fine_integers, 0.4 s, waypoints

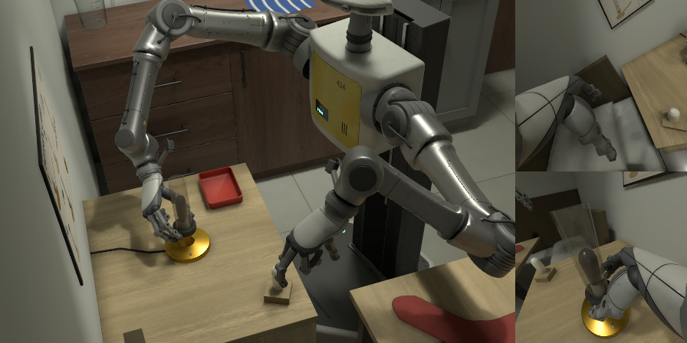R 613 37 83, -44 56 -70, 78 62 0, 69, tips 12 8 134, 26 93 136, 6 94 136, -11 43 71. L 506 445 252, 0 0 -100, -100 0 0, 104, tips 9 10 133, 26 -112 135, 6 -113 135, -11 -44 72. Base. Camera 984 1162 1228, -36 -68 -64, -86 50 -5
61328,3710,8259,-10400,-21557,-4401,6916,1161,818,13418,2607,9335,13574,637,9373,13571,-1076,4346,7127,50576,44509,25199,22188,-22196,8,10370,875,1006,13303,2583,-11242,13487,647,-11256,13531,-1116,-4373,7178,0,0,0

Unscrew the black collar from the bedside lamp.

60838,3494,7973,-16369,-18409,-6737,6923,1157,802,13416,2606,9341,13574,636,9378,13573,-1078,4330,7076,50649,44498,25171,22202,-22205,-8,10370,877,989,13310,2590,-11247,13484,648,-11256,13531,-1115,-4381,7179,-7,3,-3
